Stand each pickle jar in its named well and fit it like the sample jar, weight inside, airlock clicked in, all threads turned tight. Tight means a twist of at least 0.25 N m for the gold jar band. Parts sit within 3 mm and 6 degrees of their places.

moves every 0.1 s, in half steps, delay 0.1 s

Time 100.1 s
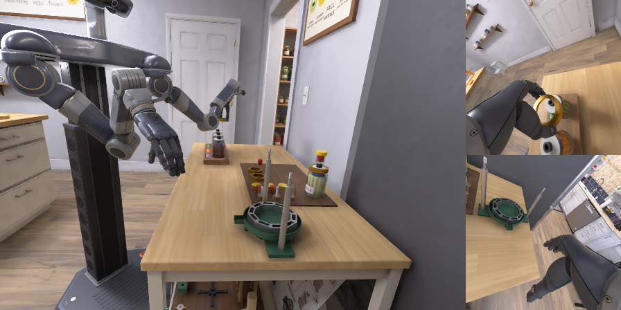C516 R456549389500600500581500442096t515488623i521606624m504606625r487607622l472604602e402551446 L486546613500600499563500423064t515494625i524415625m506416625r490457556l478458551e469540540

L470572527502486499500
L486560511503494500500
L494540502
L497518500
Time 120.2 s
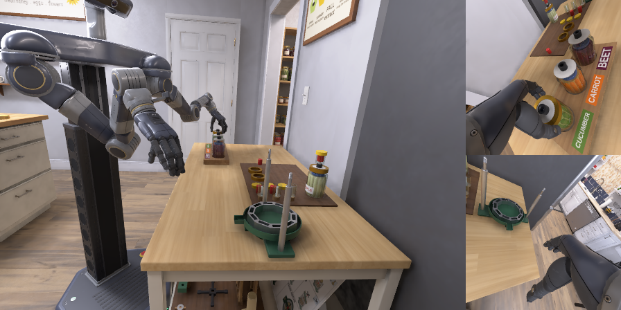C516 R456549389500600500581500442096t515488623i521606624m504606625r487607622l472604602e402551446 L481566618500600500416500555079t522500624i523406625m505407625r490460558l478460553e442533566

Lr500500503
Lt497495500i501505500m501504500r500500504l501500504
L497500500t498488500i501513500m501512500r500500504
Lt499488500i500513500m500512500
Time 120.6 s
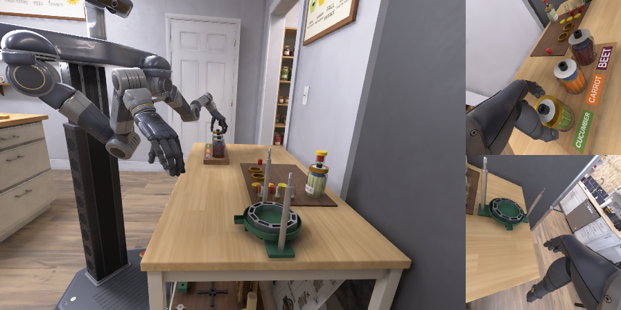C516 R456549389500600500581500442096t515488623i521606624m504606625r487607622l472604602e402551446 L481566619500600500416500555077t516499624i524409625m506408625r490460564l479461558e442533566

L496500501t500489500i500505500m500511500
Lt500493500i499504500m500502499
Lt501476498i499512499m500509498r500500498l500500498
Lt502461493i498520498m500517496r500500497
L497494500t503458492i498522498m499520496l501500497
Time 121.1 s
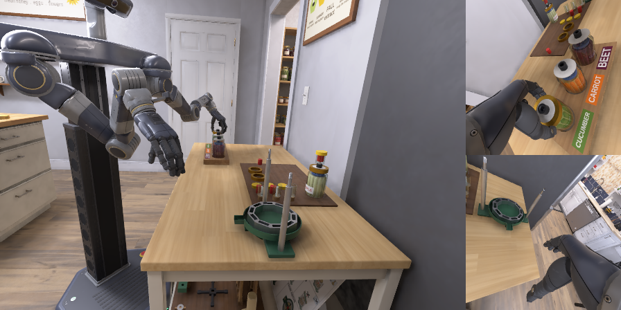C516 R456549389500600500581500442096t515488623i521606624m504606625r487607622l472604602e402551446 L481566619500600500416500555065t515493624i524414625m506413625r490460565l479461559e442533566

L497488500t504457490i498525497m499522495r500500497
L497484500r500500497l501500497
L498482501
Lr500500497l500500498
